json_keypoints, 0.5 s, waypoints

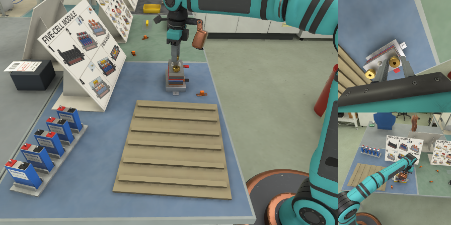R 506 -516 100, 0 0 -100, -41 -91 0, 35. Base. Camera 654 341 541, -11 -75 -65, -99 13 2
{"arm": {"points": [505.9, -515.8, 220.2, 516.8, -491.2, 100.1, 494.5, -540.9, 100.2]}, "base": [0.0, 0.0, 0.000]}

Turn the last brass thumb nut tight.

{"arm": {"points": [505.7, -516.4, 221.0, 488.2, -495.2, 101.0, 522.8, -537.3, 100.9]}, "base": [-0.1, 0.1, 0.000]}
